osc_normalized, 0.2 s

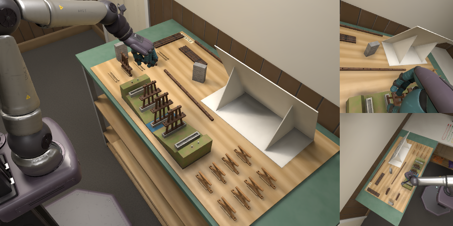R 523 121 204, 0 4 -100, 75 -66 -3, 23, tips 15 28 124, 24 65 126, 6 66 125, -10 40 66, -21 39 60. Base. Camera 115 -631 861, 38 55 -74, 82 -58 0

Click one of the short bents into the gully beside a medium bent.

[0.022, 0.281, -0.066, -0.011, -0.005, 0.242, 0.53, 0.000, 0.000, 0.000, 0.000, 0.000, 0.000, 0.000, 0.000, 0.000, 0.000, 0.000, 0.000, 0.000, 0.000, 0.000, 0.000, 0.000, 0.000]
